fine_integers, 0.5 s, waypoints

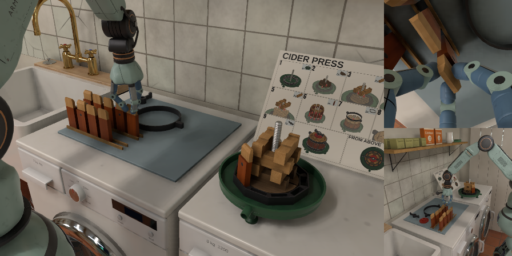R 500 156 113, 7 0 -100, 51 -86 4, 14, tips 0 -16 146, 11 6 147, -13 8 146. Base. Camera -161 -502 523, 74 49 -46, 55 -83 1
50002,15591,11270,30080,8202,1033,1378,0,-1605,14605,1149,630,14688,-1348,770,14649,0,0,0

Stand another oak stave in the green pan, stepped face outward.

50159,14593,13734,30145,7935,1023,0,0,-1343,14535,442,312,14370,-660,957,14459,0,1,0
